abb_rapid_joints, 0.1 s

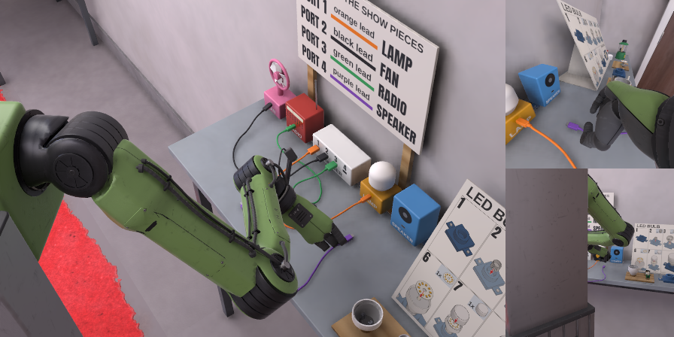R joints -21 45 108 -107 156, 273 -520 54, 27 -38 -88, -75 -66 6, 11, tips 17 29 107, 18 65 108, 6 43 74, -10 40 67. Torso joints 824. Base. Camera -509 -518 1127, 66 13 -74, 10 -99 -8
MoveAbsJ [-20.8,45.0,108.5,-107.1,156.4], vmax, fine, tool0;
g_MoveTo 10.7;
Set_thumb [17.5,28.5,106.8];
Set_index [17.6,65.0,108.3];
Set_middle [6.1,43.3,74.5];
Set_ring [-10.0,40.2,66.5];
Set_torso [823.6];
Set_base [0.0,0.0,0.0];

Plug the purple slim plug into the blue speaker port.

MoveAbsJ [-19.9,44.5,106.6,-106.1,156.1], vmax, fine, tool0;
g_MoveTo 10.4;
Set_thumb [17.5,28.7,107.0];
Set_index [17.6,64.9,108.2];
Set_middle [6.1,43.4,74.7];
Set_ring [-10.0,40.2,66.6];
